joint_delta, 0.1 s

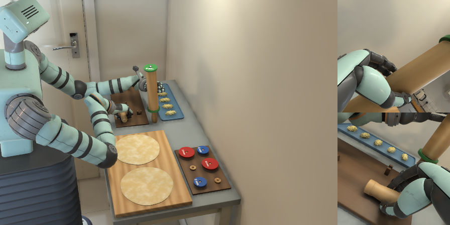R joints 52 9 -66 103 31 -106 131, 427 122 24, 20 36 -91, 98 -11 17, 21, tips 13 21 104, 18 55 105, 4 55 105. L joints 40 17 -5 69 144 -78 32, 547 70 179, -42 -87 26, -91 42 -7, 39, tips 14 -13 105, 18 -64 105, 3 -64 106. Torso joints 260. Base. Camera 140 -1233 979, 29 78 -56, 94 -33 3

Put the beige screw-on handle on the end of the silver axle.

R500500500500500500500485t501508498i500493498m500496499 L500501499498499500501485t501475494i499514497m500509498
